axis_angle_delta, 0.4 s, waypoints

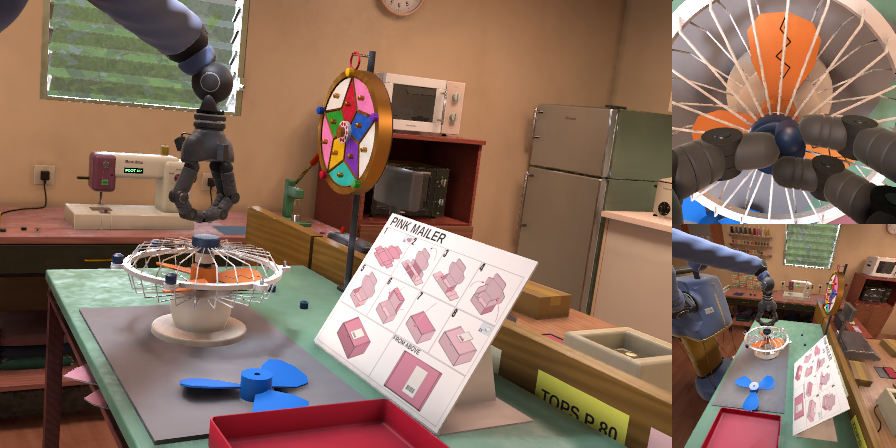R 678 -76 1082, 0 -1 -100, 77 64 0, 3, tips 0 -14 158, 15 19 161, -15 3 157. Base. Camera 639 -1498 1333, 20 97 -16, 98 -19 10

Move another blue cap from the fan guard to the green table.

position: -8.6 12.2 -1.2; rotation: 0.03 0.02 1.00 14.5; gripper: 0.0; thumb: 0.0 0.6 -0.3; index: 0.0 -1.0 -0.4; middle: 0.0 -0.1 -0.1
base: 0.0 0.0 0.0
